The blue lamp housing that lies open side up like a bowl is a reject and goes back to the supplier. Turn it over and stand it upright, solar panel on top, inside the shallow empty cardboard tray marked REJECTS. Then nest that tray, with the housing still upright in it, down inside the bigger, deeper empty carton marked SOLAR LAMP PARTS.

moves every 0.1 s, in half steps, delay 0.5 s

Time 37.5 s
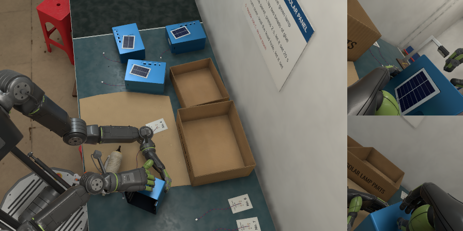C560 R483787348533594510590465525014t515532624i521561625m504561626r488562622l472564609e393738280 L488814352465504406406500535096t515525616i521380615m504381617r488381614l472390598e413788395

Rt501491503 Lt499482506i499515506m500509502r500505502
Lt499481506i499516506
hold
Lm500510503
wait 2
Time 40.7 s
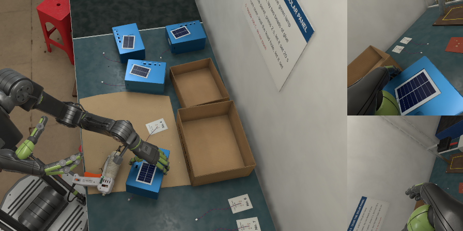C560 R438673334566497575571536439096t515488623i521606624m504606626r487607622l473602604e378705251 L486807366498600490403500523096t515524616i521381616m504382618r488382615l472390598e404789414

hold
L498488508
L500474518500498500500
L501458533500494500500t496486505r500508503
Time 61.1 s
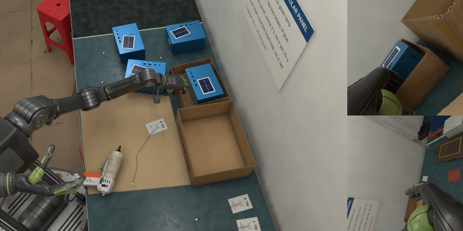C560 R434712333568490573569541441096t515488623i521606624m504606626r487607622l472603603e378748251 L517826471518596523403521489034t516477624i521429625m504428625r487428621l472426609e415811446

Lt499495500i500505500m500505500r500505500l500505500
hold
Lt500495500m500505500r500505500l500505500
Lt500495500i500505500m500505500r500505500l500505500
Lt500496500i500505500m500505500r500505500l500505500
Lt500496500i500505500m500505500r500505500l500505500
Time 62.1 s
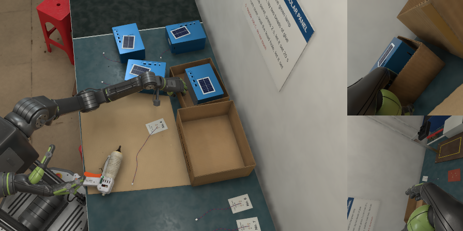C560 R434712333568490573569541441096t515488623i521606624m504606626r487607622l472603603e378748251 L517832471518596523403521489022t515472624i521435625m504434625r487434621l472432609e414812445

Lt500495500i500505500m500505500r500505500l500505500
Lt500495500i500506500m500505500r500505500l500505500
Lt500494498i500504498m500501499r500506500l500506500
Lt502483493i499510496m500503498l500504500
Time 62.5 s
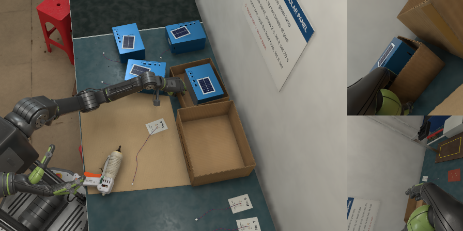C560 R434712333568490573569541441096t515488623i521606624m504606626r487607622l472603603e378748251 L517832471518596523403521489011t515467624i521441625m504441625r487440621l472438609e414812445

Lt503471486i499515492m500505496
Lt504469484i499517492m501507496r501505498
Li499518491m501508496r501506497l500501500
Lt503471486
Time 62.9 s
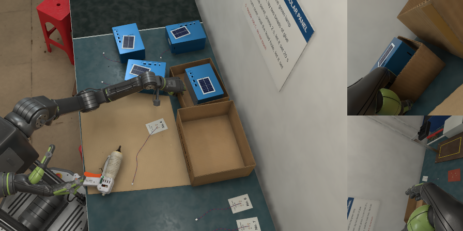C560 R434712333568490573569541441096t515488623i521606624m504606626r487607622l472603603e378748251 L517831471518596523403521489002t515463625i521445626m504447626r487446622l472445609e414812445

hold
L498496500i498519492m500507497
hold
L498492500500500498500
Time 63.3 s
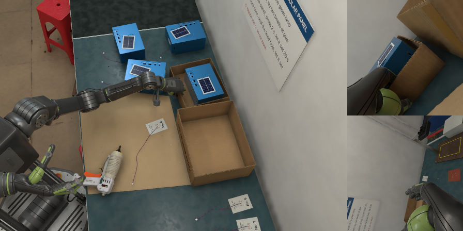C560 R434712333568490573569541441096t515488623i521606624m504606626r487607622l472603603e378748251 L517832471518596523403521489000t516460624i521446626m504447624r487449622l472448609e414812445

L498478500501500494500
L498460502505500489500
L498446502505500485500
L498432500505498485500t503470485l501502499
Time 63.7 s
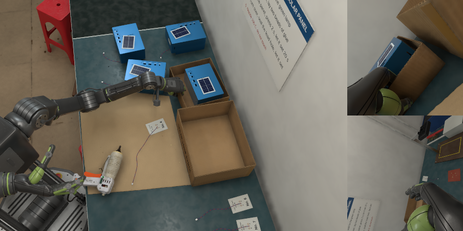C560 R434712333568490573569541441096t515488623i521606624m504606626r487607622l472603603e378748251 L517832471518596523403521489000t516460624i520446625m504448624r487450622l472449610e414812445

L498420500
L500410500501500494500
L500406500
L498408498i503518491m500506497l500501500
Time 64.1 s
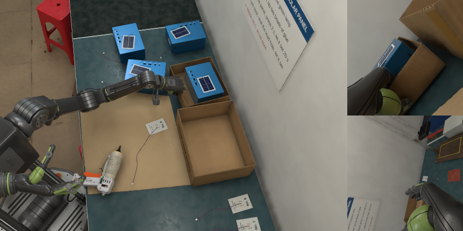C560 R434712333568490573569541441096t515488623i521606624m504606626r487607622l472603603e378748251 L517828472521595524403524490000t515460624i517447625m504448625r487450622l472449610e413812445

L498414498
L498428500
L498444500501500496500
L498462500t501470485i500517492m501505497l499501500
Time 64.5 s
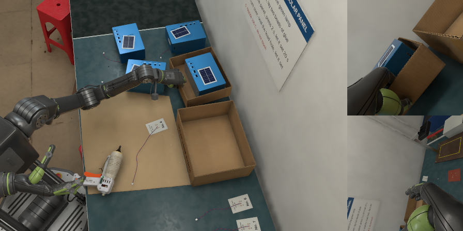C560 R434712333568490573569541441096t515488623i521606624m504606626r487607622l472603603e378748251 L517813472526593526405529490000t515460624i517447625m504448624r487450622l472450609e415809448

L498480498
hold
hold
hold
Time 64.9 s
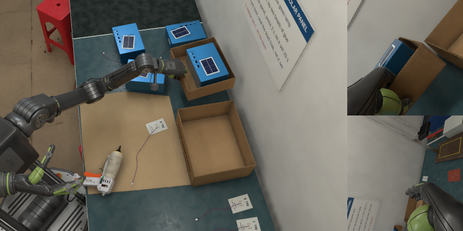C560 R434712333568490573569541441096t515488623i521606624m504606626r487607622l472603603e378748251 L517796472526593526405530490000t516460624i520447625m503448624r487450622l472450610e420801451

L500494482
L502492462502502498500t500470485i498516493m501505498l501501499
L505490440502502500500
L508488426500502500500
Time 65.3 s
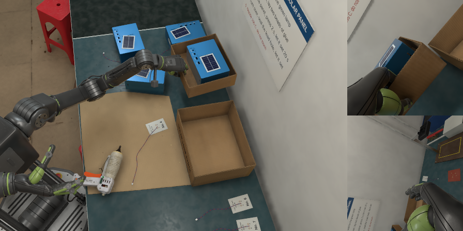C560 R434712333568490573569541441096t515488623i521606624m504606626r487607622l472603603e378748251 L518792472527593526405530490000t516461624i521447625m504448624r487450622l471450610e421799452

L511488410500504502500i501519491
L513488401500504502500e524480493
L512490396500504500500
L512490398500504500500t499470485i497515493l501502499
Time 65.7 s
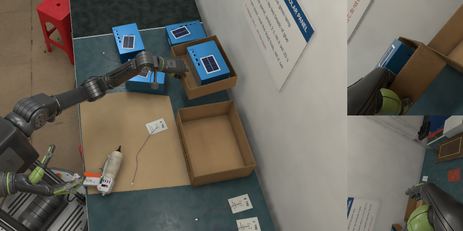C560 R434712333568490573569541441096t515488623i521606624m504606626r487607622l472603603e378748251 L518792468527593526405530490000t516460624i521447625m504448624r487450622l471449610e422799451

L514492399500504500500
L513494401500504500500
L512498400500504498500
L511500402500506498500i498517492r502506497l502502499
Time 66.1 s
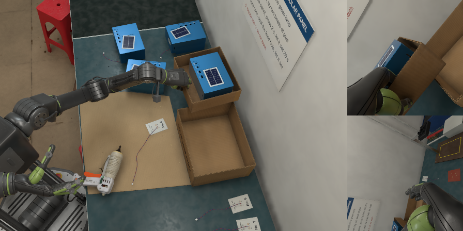C560 R434712333568490573569541441096t515488623i521606624m504606626r487607622l472603603e378748251 L521790450524594525404527492000t516461624i523447625m505448625r487450622l472449609e426796450

L513500405
R496498499 L512500406498504498500
L510500416i497515493
L507500430499504496500
